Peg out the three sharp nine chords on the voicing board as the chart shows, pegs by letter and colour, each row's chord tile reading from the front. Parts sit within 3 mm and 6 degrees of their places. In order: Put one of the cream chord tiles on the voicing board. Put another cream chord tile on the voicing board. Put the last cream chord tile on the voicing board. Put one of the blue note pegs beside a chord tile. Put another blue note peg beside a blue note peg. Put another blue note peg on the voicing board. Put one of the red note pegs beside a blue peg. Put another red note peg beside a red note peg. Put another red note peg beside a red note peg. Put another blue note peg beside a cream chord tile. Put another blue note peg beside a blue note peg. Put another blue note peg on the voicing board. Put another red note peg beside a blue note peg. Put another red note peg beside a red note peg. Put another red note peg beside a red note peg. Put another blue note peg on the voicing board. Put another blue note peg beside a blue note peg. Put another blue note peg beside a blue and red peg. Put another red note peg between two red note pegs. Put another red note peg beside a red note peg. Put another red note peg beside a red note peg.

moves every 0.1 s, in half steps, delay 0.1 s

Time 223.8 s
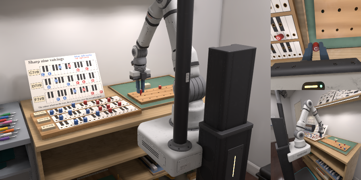C519 R501630594500600501587499550017e534502541

R441502416
R443502416498498501500
R446510419
R449518428
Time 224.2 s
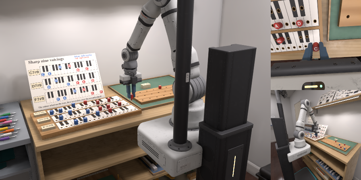C519 R490630578501600501586499551017e532501535

R461528445
R474534464
R486532482
R496522495
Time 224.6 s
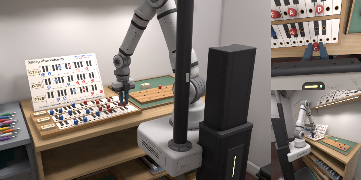C519 R481637565500600500586500551017e524503534

R500510500
R500502500
hold
hold
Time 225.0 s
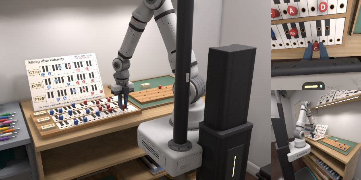C519 R481639564500600500586500551017e523503534

R501504502
R501508502
R500510500
R502510499
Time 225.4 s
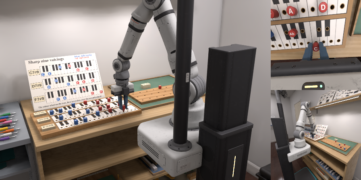C519 R481640564500600500586500551017e522504535

R500512500
R500514500
R500514500
R500510500
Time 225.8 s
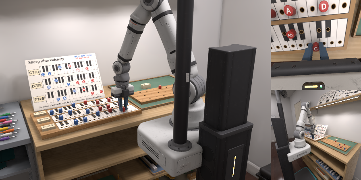C519 R481643564500600500586500551017e520505537

R500506500
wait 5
R500502500
hold
hold
R500502500500500500510
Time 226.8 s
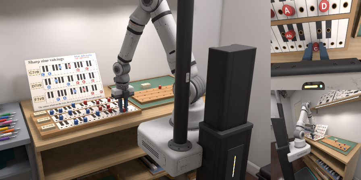C519 R481644564500600500586500551017e519506537

hold
hold
R500500500
R500496500
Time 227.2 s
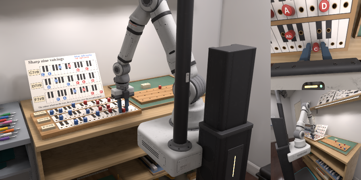C519 R481645564500600500586500551027e519506537

R500490500
R500482500
R500472500
R508464506500500500504
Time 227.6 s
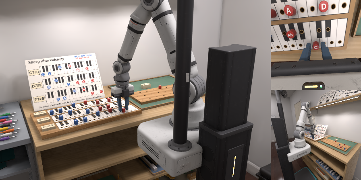C519 R481642564500600500586500551027e520505536

R523458518
R545464536
R566476554
R581488566
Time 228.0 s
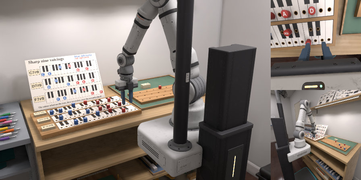C519 R488634570500600500586500551031e529501533

R586496569
R586500569502502499500
R586502570
R588502570
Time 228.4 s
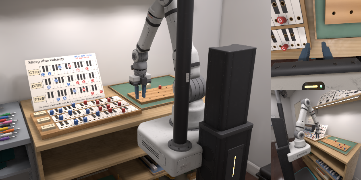C519 R508633587499600500587501550031e538501539

R588500570
R586500570499502498500
R586500570
R587502572
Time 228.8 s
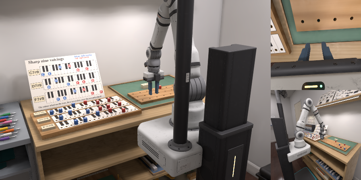C519 R525633601499600499587501549031e543502545

R588502570502500499500
R586500570502502499500
R586500570
R587502572
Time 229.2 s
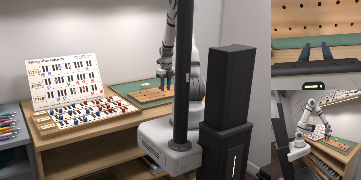C519 R546633618499600500588501548031e552506556

R587502572
R586502570
R586500570500502500500
R586502570
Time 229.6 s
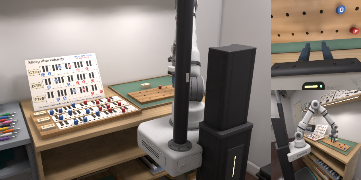C519 R562633631499600500588501548031e558510563

R586504569
R574508560
R561512550
R541518535
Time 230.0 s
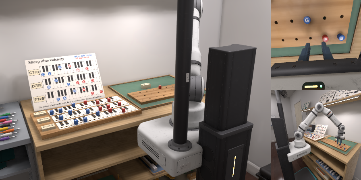C519 R579634646499600499588501548031e567517573

R520520517
R508514506
R503506501
hold
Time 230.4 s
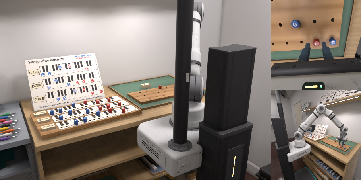C519 R584637649500600500588501548031e570522578

hold
hold
hold
R500508500
R500516500
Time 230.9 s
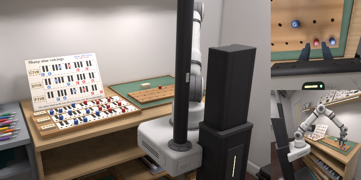C519 R584638649500600500588500548031e570522578

R500522500
R500524500
R500522500
R500514500
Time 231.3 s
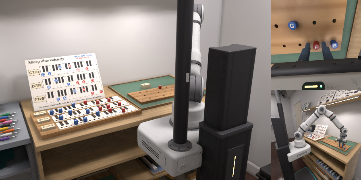C519 R584643649500600500588500548031e570524580

R500506500
hold
R500500500502500499469
hold
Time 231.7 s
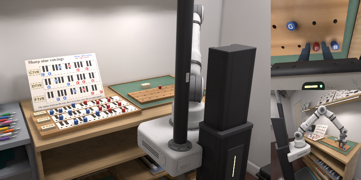C519 R584644649500600500588500548031e570525580

hold
hold
hold
hold
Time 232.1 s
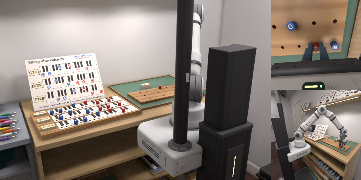C519 R584644649500600501588500548017e570525580

R500498500
R500492500
R500482500
R500470500
R497462497
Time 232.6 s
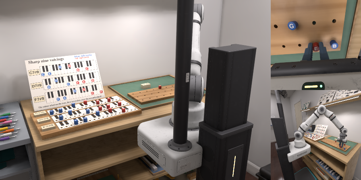C519 R584640649500600501588500548017e570523579

R485456486
R468454473
R444464453
R427478438
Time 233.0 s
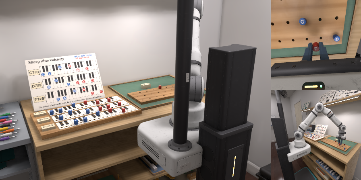C519 R579632645500600501588500548017e568518573

R418490430498500501500
R417496428
R418498430498498501500
R418498430
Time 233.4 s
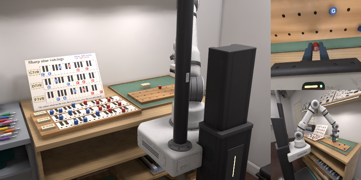C519 R559630628500600500588500548017e557508560

R418500430
R418500430
R417500428500498500500
R417498428
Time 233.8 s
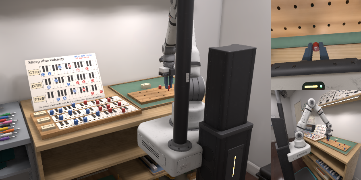C519 R541630612501600500587499549017e550503550

R418498430
R419500432499498503500
R416500431
R416500431
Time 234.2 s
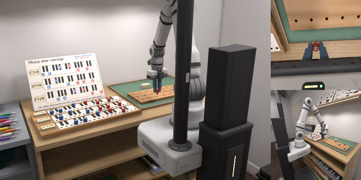C519 R523630597500600500587500550017e544500541

R416500431500498500500
R418502430
R419508434
R425516438
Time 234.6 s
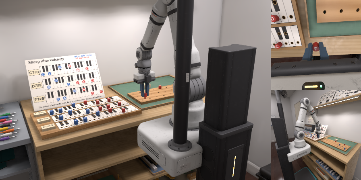C519 R505631581501600501586499551017e538499535

R440528452
R460536467
R480532483
R492522494
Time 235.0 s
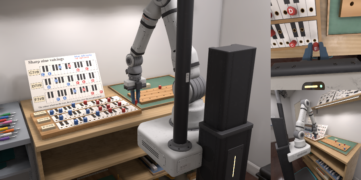C519 R496638574500600500586500551017e531501536

R497512499
hold
hold
hold
R501504502
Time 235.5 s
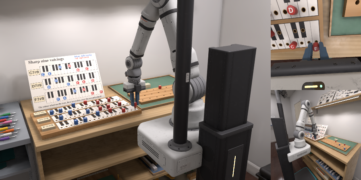C519 R496639573500600500586500551017e530502538

R501508504
R501508502
R500508500
R500512500
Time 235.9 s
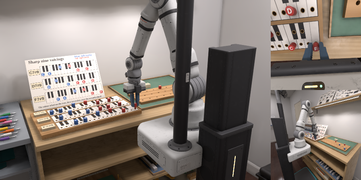C519 R496641574500600500586500551017e529503539

R500516500
R500514500
R500510500
R500506500
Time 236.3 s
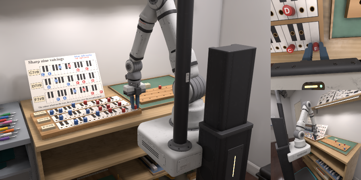C519 R496644574500600500586500551017e527504541

hold
hold
R500500500500500500510
hold
hold
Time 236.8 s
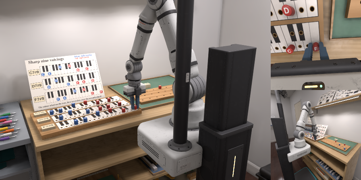C519 R496644574500600500586500551022e527504541

hold
R500498500
R500492500
R500482500
R502472499
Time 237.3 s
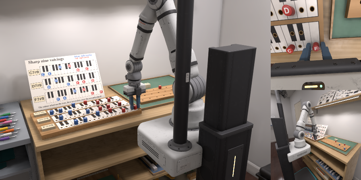C519 R496644574500600500586500551027e527504541

R500462500500500500533
R500450500
R500436500
R500422500
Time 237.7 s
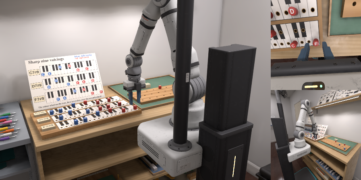C519 R496635574500600500586500551040e533501535

R500414500
R500414500
R500426500
R500440500
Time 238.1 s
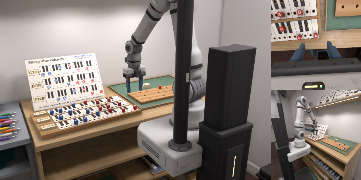C519 R496615574500600501586500551060e545496521

R498456501
R500472500
R500486500
hold
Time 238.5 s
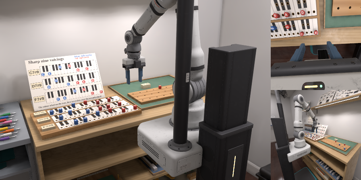C519 R496607574500600500586500551060e549495518

hold
hold
R500500500
hold
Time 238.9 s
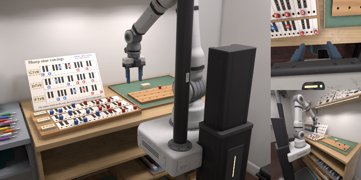C519 R496607574500600500586500551060e548495518

hold
hold
hold
hold
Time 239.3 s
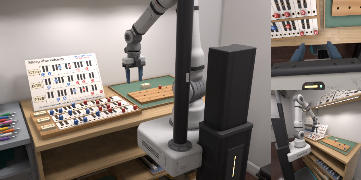C519 R496607574500600500586500551060e548495518

done
